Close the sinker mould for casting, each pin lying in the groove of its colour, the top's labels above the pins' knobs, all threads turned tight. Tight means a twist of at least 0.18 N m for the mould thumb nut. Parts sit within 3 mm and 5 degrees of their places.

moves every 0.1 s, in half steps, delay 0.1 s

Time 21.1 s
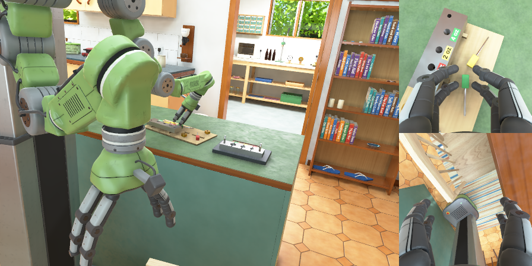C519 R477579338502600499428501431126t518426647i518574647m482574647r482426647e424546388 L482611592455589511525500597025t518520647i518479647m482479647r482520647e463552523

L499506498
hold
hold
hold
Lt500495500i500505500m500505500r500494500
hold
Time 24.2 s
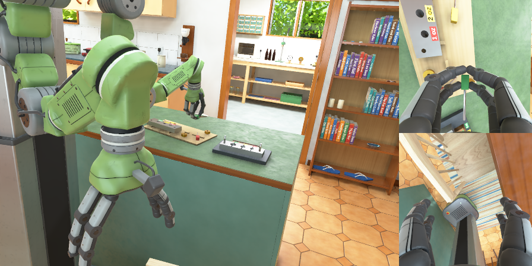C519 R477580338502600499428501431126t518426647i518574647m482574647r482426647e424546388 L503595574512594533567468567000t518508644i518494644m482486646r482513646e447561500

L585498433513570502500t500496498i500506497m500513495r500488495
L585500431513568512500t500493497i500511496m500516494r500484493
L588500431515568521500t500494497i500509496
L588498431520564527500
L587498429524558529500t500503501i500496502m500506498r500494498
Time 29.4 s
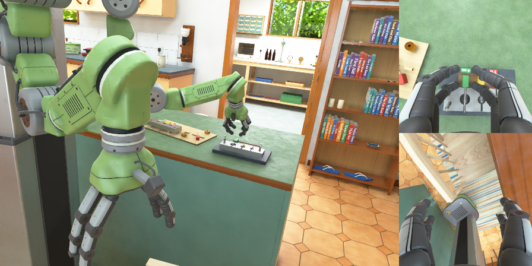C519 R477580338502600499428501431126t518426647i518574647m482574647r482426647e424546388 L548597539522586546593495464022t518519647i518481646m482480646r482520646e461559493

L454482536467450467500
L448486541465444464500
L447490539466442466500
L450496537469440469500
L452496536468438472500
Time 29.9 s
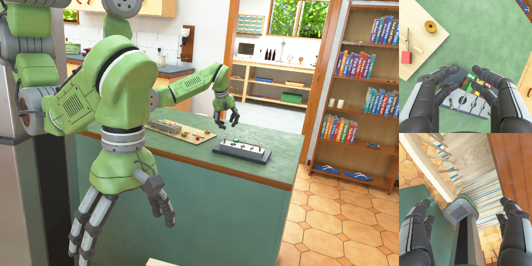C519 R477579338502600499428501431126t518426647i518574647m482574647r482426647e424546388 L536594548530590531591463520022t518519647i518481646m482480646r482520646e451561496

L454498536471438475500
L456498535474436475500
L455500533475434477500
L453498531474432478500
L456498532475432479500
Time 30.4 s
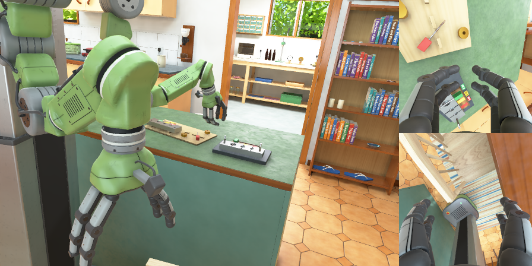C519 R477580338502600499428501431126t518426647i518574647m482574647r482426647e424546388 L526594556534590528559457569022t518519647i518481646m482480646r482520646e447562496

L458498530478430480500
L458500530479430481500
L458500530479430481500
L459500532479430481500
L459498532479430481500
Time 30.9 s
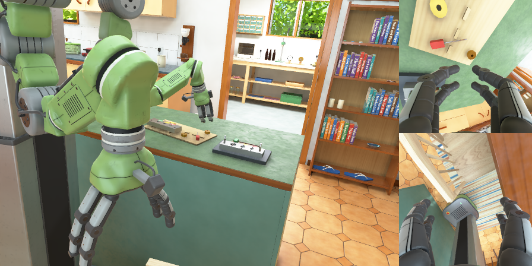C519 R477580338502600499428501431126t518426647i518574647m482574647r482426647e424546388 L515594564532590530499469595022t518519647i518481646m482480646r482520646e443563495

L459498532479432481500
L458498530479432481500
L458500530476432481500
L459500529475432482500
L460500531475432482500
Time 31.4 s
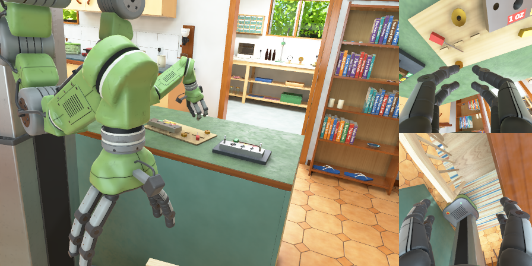C519 R477580338502600499428501431126t518426647i518574647m482574647r482426647e424546388 L505594572529591530440493580022t518519647i518481646m482480646r482520646e442563496

L459500532472432482500
L457500533469434485500
L457502533466434484500
L459502535464436486500
L457504533461438488500
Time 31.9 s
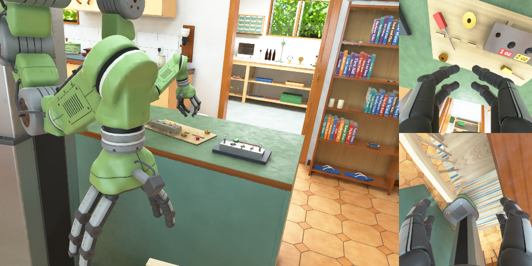C519 R477580338502600499428501431126t518426647i518574647m482574647r482426647e424546388 L495594580527594521407520530022t518519647i518481646m482480646r482520646e444562502

L457504533458440491500
L456506535454440492500
L456508535452442493500
L456510535451446494500
L454514536449448498500
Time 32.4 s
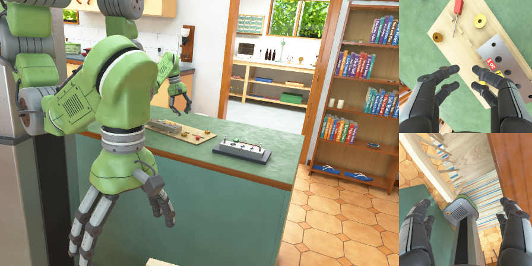C519 R477580338502600499428501431126t518426647i518574647m482574647r482426647e424546388 L484596589529596498409527469022t518519647i518481646m482480646r482520646e445558517

L454516536449452501500
L462514532454460502500
L470512523466470503500
L481506511481482503500
hold
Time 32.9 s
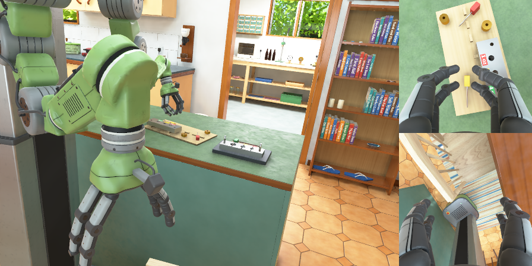C519 R477579339502600499428501431126t518426647i518574647m482574647r482426647e424546388 L475600596534590473427507432022t518519647i518481646m482480646r482520646e443549536

hold
L500498497
L500502500t500499500m500501500r500499500
L501524502501502502500t500497499i500504499m500504499r500495499
L503544500503502503500t500499500i500500501m500501500r500499500
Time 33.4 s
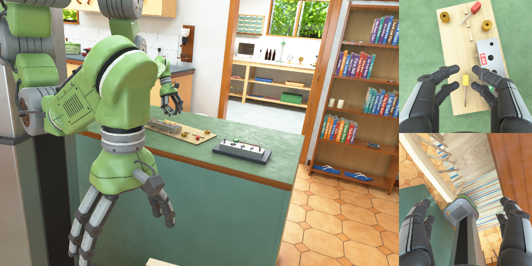C519 R477580338502600499428501431126t518426647i518574647m482574647r482426647e424546388 L474601596534590473428506431022t518519647i518481646m482481646r482519646e443549537

L502552499
L500544500i500499501m500499501
L499530498
L497518497
L497508497
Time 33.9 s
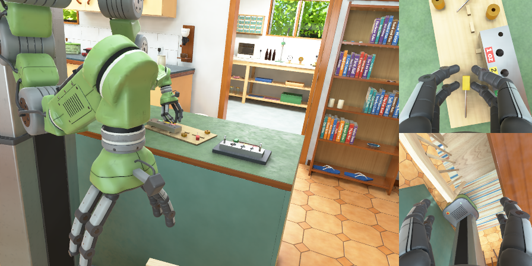C519 R477579338502600499428501431126t518426647i518574647m482574647r482426647e424546388 L475612597532591473427505432021t518518646i518481647m482481647r482518646e443549538

L499502498
hold
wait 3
L497496497
hold
hold
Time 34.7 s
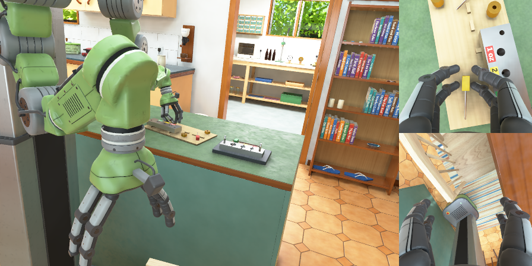C519 R477579338502600499428501431126t518426647i518574647m482574647r482426647e424546388 L475613596532591473427506432021t518518646i518481647m482481647r482518646e443550537

L500498497
hold
Lt500497500i500504499m500503500r500498500
Lt500495500i500506499m500505500r500496500
Li500506500m500505500
Lt500496500m500505500r500496500
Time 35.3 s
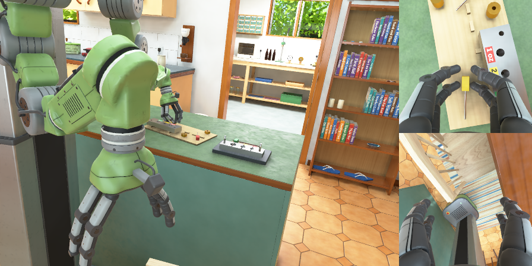C519 R477579338502600499428501431126t518426647i518574647m482574647r482426647e424546388 L475612596532591473427506432016t518516647i518484646m482483647r482517646e443550537

Lt500498499i500503499m500504498r500497499
Lt500495498i500507496m500509496r500492497
L499496498t500500501i500501500m500502499r500497500
L499484498t500501501i500498501m500502500r500497500
L499470498r500496500
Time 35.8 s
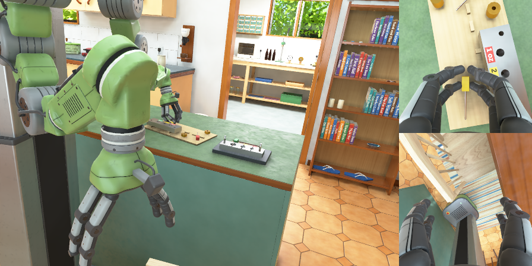C519 R477579338502600499428501431126t518426647i518574647m482574647r482426647e424546388 L475612596532591473427506432003t518510645i518491645m482486646r482515647e443550537

L499452498m500503500r500495499
L499442498m500504500r500495499
L499458498r500495499
Lm500505499r500495499
L499498498m500506498r500494498
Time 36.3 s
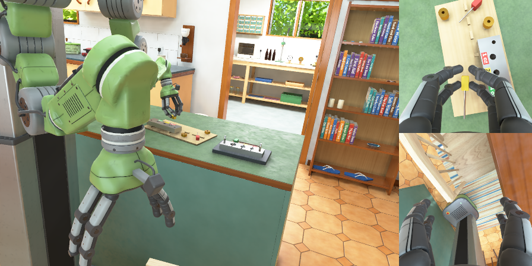C519 R477579338502600499428501431126t518426647i518574647m482574647r482426647e424546388 L475602596532591474427506432008t518512647i518488646m482485648r482514647e443549537

hold
Lm500507498
Lm500507497
L502496496503502500500r500493497
L514490486514514498500m500508497
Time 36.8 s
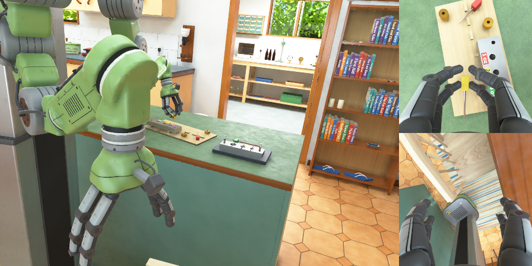C519 R477579338502600499428501431126t518426647i518574647m482574647r482426647e424546388 L475602596532591473427506432008t518512647i518488646m482486648r482514648e443549537

L528484474529528497500
L540480464543540498500m500508497
L547480460550548500500r500492497
L549484459551552502500m500509496
L547488460549556503500
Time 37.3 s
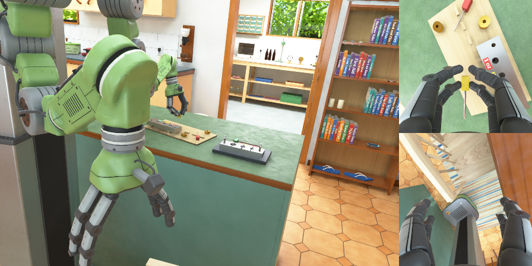C519 R477579338502600499428501431126t518426647i518574647m482574647r482426647e424546388 L482599591528595491413522457008t518512647i518488646m482486647r482514647e445556524

L546490461545558504500r500491496
L544492463544560505500m500509496
L544492463541560508500
L544494463539562509500m500510496r500490496
L543496464536564512500
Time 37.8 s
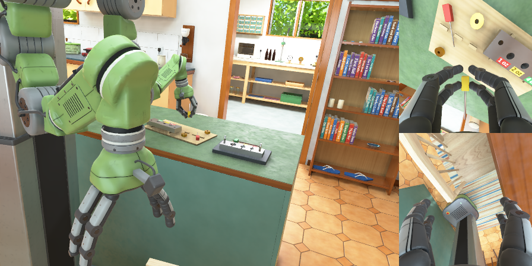C519 R477579338502600499428501431126t518426647i518574647m482574647r482426647e424546388 L495596582526595516404524516008t518512647i518488646m482486647r482514647e445561506

L543498464534564513500
L544498465530564514500r500489496
L543498467529566515500m500511496
L541498468529568515500
L543498467526568515500r500488496
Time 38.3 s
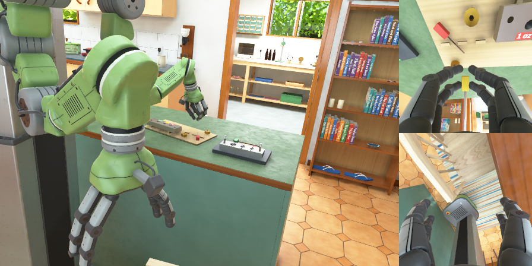C519 R477580338502600499428501431126t518426647i518574647m482574647r482426647e424546388 L506596573528592529428500570008t518512647i518488646m482486647r482514647e444563498

L543500467524568516500
L543500467523568518500m500512496
L541500468523568518500e507504499
L541498468520568517500r500488495e510504502
L541498468520568517500r500487495e513500502
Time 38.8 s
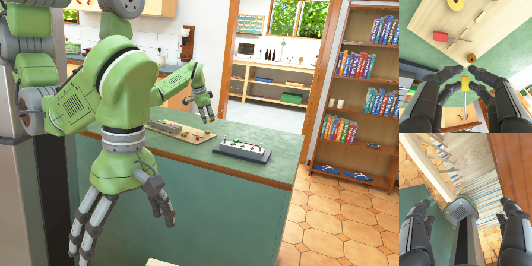C519 R477580338502600499428501431126t518426647i518574647m482574647r482426647e424546388 L518596565532590530483474595008t518512647i518488646m482486647r482514647e444563496

L543498467521570519500m500513496e515496503
L543498467521570519500e517496504
L543498467521568519500e519496505
L544498465522568520500m500514495r500486495e522494505
L544500465522566523500e528492505
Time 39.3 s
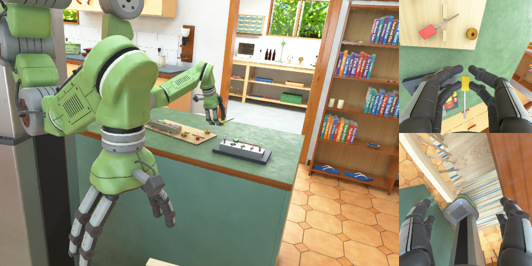C519 R477580338502600499428501431126t518426647i518574647m482574647r482426647e424546388 L529595556534590526545460580008t518512647i518488646m482486647r482514647e449563497

L545498467523566525500e531492505
L546498464523566525500m500514494r500486494e534492503
L546498464525564526500r500485494
L548496464526564528500
L549498462526562531500
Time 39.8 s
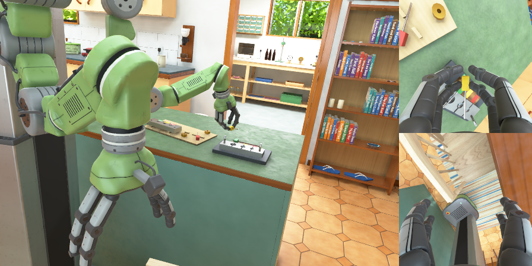C519 R477580338502600499428501431126t518426647i518574647m482574647r482426647e424546388 L541596548529592527588463531008t518512647i518488646m482487647r482514647e457560498

L552498459527560532500m500515493
L555496459530558535500r500485493
L555496459528554536500r500484493
L547498463524546532500
L537498469518534524500
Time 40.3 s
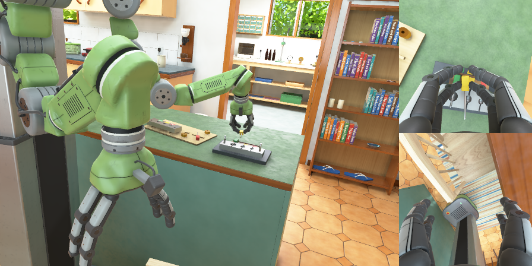C519 R477580338502600499428501431126t518426647i518574647m482574647r482426647e424546388 L555596538517591537597492475008t518512647i518488646m482487647r482513647e471555496

L519498482509518514500
Lm500516493r500484493
hold
hold
Lr500483493
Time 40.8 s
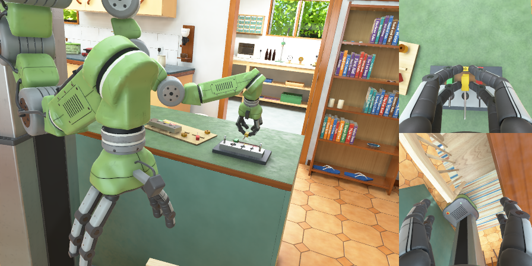C519 R477580338502600499428501431126t518426647i518574647m482574647r482426647e424546388 L560596534513590542592506460008t518512647i518488646m482487647r482513647e477552495

hold
L498500501m500517492r500483492
L498500501
hold
hold
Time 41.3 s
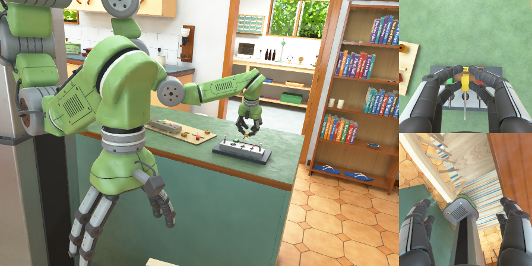C519 R477580338502600499428501431126t518426647i518574647m482574647r482426647e424546388 L560596534513590542592506460008t518512647i518488646m482487647r482513647e477552495

L497516503r500482492
L497532503502502499500m500518492
L497538503
L498532501
L500524500
L497520500
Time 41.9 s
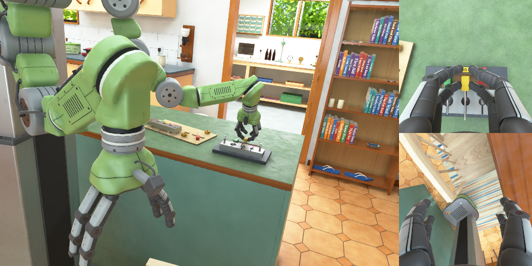C519 R477580338502600499428501431126t518426647i518574647m482574647r482426647e424546388 L560603535514589543591505460008t518512647i518488646m482487647r482513647e476554495

L497512500r500481492
L497508500m500519492
L497504500
hold
hold
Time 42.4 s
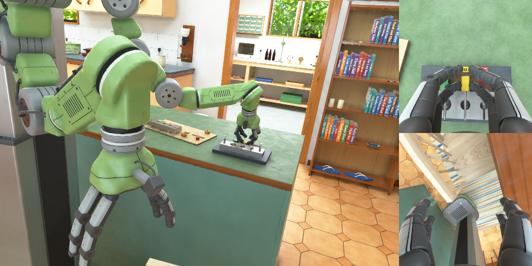C519 R477580338502600499428501431126t518426647i518574647m482574647r482426647e424546388 L560606535514589543591505460008t518512647i518488646m482487647r482513647e475554495

hold
Lt500506500i500494500m500513493r500487493
Lt500507500i500493500m500511493r500489493
Lm500509493r500490493
Lm500508494r500491494
Lm500507496r500492495
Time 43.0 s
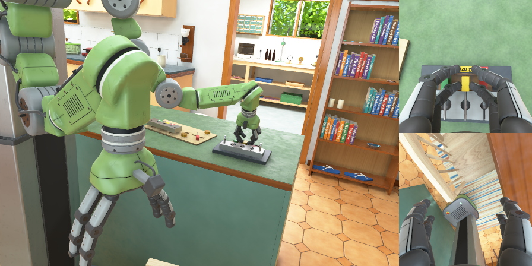C519 R477580338502600499428501431126t518426647i518574647m482574647r482426647e424546388 L560606535514589543591505460020t518519647i518482646m482487645r482514645e475554495

Lm500506497r500493497
Lm500506498r500494498
Lm500505499r500495498
Lm500504500r500496499
Lm500503500r500497500
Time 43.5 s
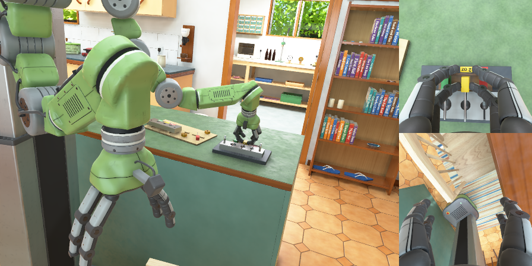C519 R477580338502600499428501431126t518426647i518574647m482574647r482426647e424546388 L560606535514589543591505460022t518519647i518481646m482486644r482514644e475554495

Lm500502500r500498500
Lm500501500r500499500
Lm500500501r500500501
Lm500500501r500501501
Lm500499501r500501501
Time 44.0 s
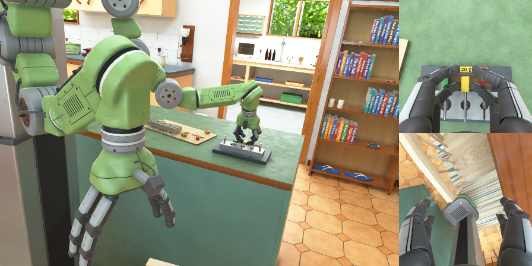C519 R477580338502600499428501431126t518426647i518574647m482574647r482426647e424546388 L560606535514589543591505460022t518519647i518481646m482485645r482515645e475554495

Lm500498500r500502500
Lm500497500r500503500
Lm500497500
Lr500502501
hold
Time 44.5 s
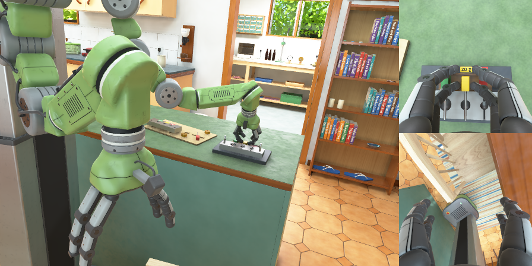C519 R477580338502600499428501431126t518426647i518574647m482574647r482426647e424546388 L560606535514589543591505460022t518519647i518481646m482482646r482518646e475554495

L499492498
L499482498
L499470498
L497458500
L494456502496492495500
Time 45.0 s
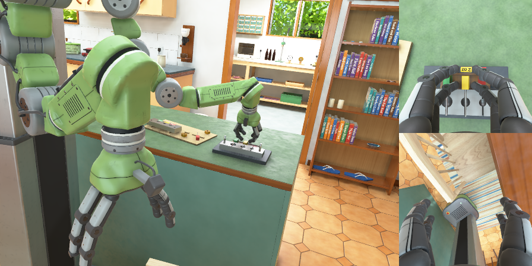C519 R477580338502600499428501431126t518426647i518574647m482574647r482426647e424546388 L560602534514589543591505460022t518519647i518481646m482481646r482519647e475554495

L488464505491480489500
L478474508483466483500
L465478511477452475500
L458484515473442471500
L456490513471438472500
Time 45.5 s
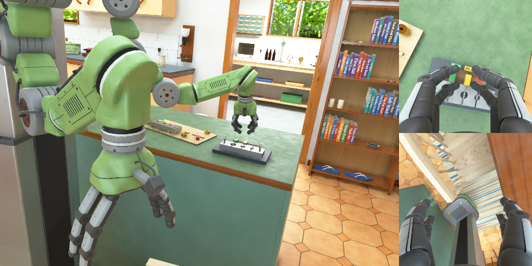C519 R477580338502600499428501431126t518426647i518574647m482574647r482426647e424546388 L555595536517592535598488486022t518519647i518481646m482481646r482519647e473554496

L458492515471434475500
L459494514472434476500
L462496514472434479500
L462498511473434481500
L463498512473432484500
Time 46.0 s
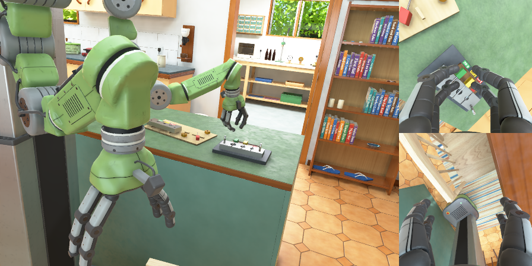C519 R477580338502600499428501431126t518426647i518574647m482574647r482426647e424546388 L545593539521595522583471547022t518519647i518481646m482481646r482519647e464557499

L461500512474432485500
L463498512474432488500
L463500512474432491500
L465500511474430491500
L464502510474428493500
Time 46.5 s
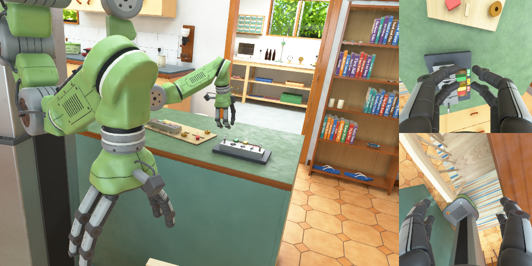C519 R477580338502600499428501431126t518426647i518574647m482574647r482426647e424546388 L536593542522597512537480591022t518519647i518481646m482481646r482519647e459559500

L465502511473430496500
L463502512473430496500
L463502512473430499500
L463502512473430502500
L465504511471432503500
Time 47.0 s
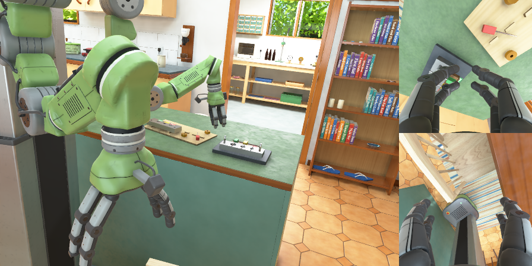C519 R477580338502600499428501431126t518426647i518574647m482574647r482426647e424546388 L527594545520598503475503597022t518519647i518481646m482481646r482519647e455560501

L465506511471432506500
L463506512471434509500
L462506514469434510500
L462508514468434514500
L462510514467434517500
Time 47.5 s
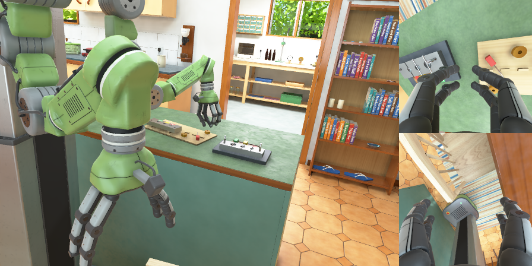C519 R477580338502600499428501431126t518426647i518574647m482574647r482426647e424546388 L518596548517598488424521562022t518519647i518481646m482481646r482519647e454560505

L462512514467436520500
L460514515466438521500
L460514515468446521500
L465514511474456519500
L475510505485472513500
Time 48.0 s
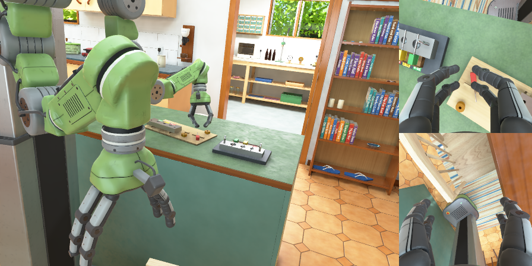C519 R477579338502600499428501431126t518426647i518574647m482574647r482426647e424546388 L508600551511593465401513504022t518519647i518481646m482481646r482519647e455555512

L488504502494488505500
L496498501498498501500
hold
hold
L499500498
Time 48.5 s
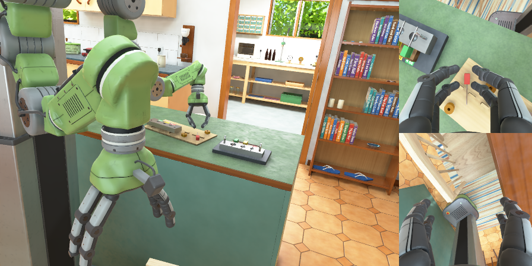C519 R477580338502600499428501431126t518426647i518574647m482574647r482426647e424546388 L506600551510592463401511498022t518519647i518481646m482481646r482519647e454554513

hold
hold
L497522500t500501500i500499500m500498500r500501500e497504497
L499546498503500500500e496512493
L499554498
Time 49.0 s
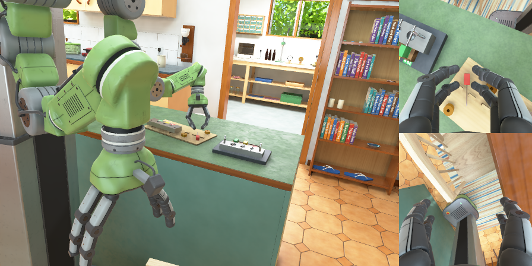C519 R477580338502600499428501431126t518426647i518574647m482574647r482426647e424546388 L506604551510592463401510499023t518520647i518481646m482480646r482519647e454554513

L499542498502500499500
L497530500
L497520500
L499508498
hold
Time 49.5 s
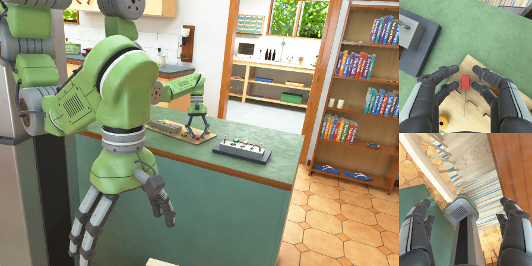C519 R477580338502600499428501431126t518426647i518574647m482574647r482426647e424546388 L506613551510593464401511499024t518520647i518480646m482479646r482520647e454557512

hold
Lr500501500
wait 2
L497500497
hold
Lr500502500
Lr500502501
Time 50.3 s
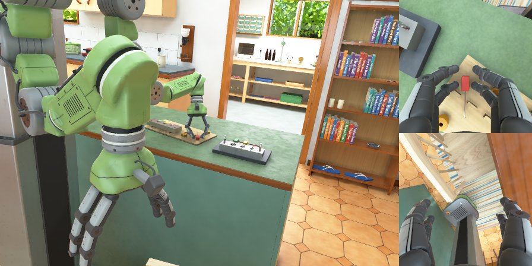C519 R477580338502600499428501431126t518426647i518574647m482574647r482426647e424546388 L506613551510593464401511499024t518520647i518480646m482479646r482520646e454558512

Lt500497500i500502500m500502500r500499501
Lt500495500i500504500m500504500r500497501
Lt500495500i500504500r500496500
Lt500495500i500504500m500504500r500495500
Li500505500m500504500r500495500
Lm500504500r500496500
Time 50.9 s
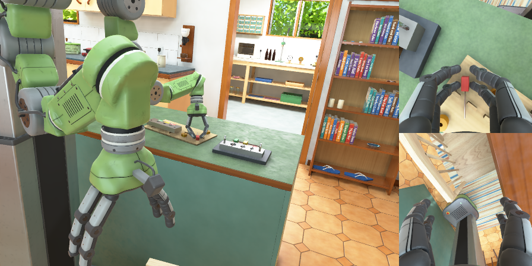C519 R477580338502600499428501431126t518426647i518574647m482574647r482426647e424546388 L506613551510593464401511499013t518514647i518484646m482483646r482516646e454558512

Lt500498499i500502499m500502499r500498499
Lt500495498i500506497m500507497r500493497
L498496501t500492496i500510495m500512495r500487494
L498484501t500491496i500512495m500515494r500485494
L499470498i500509496r500485494
